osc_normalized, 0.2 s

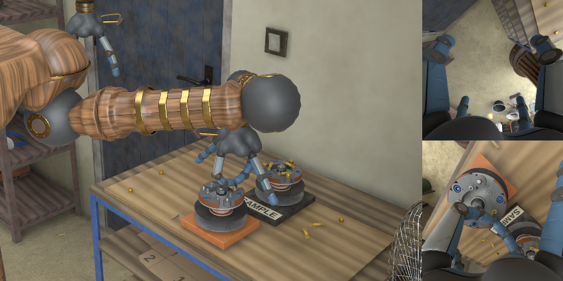R 509 -441 130, -5 2 -100, 95 -30 -6, 8, tips 0 -12 159, 146 0 157, 0 16 163, -146 0 158. L 664 188 312, 0 0 -100, 0 -100 0, 195, tips 0 110 179, 110 0 179, 0 -110 179, -110 0 179. Camera -689 -1042 900, 79 44 -43, 50 -87 2

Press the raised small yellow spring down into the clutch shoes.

[0.000, 0.000, 0.000, 0.000, 0.000, 0.000, 0.71, 0.000, -0.017, 0.010, 0.000, 0.000, 0.000, 0.000, 0.000, 0.000, 0.000, 0.000, 0.000, 0.000, 0.000, 0.000, 0.000, 0.000, 0.000, -1.00, 0.000, 0.000, 0.000, 0.000, 0.000, 0.000, 0.000, 0.000, 0.000, 0.000, 0.000, 0.000]
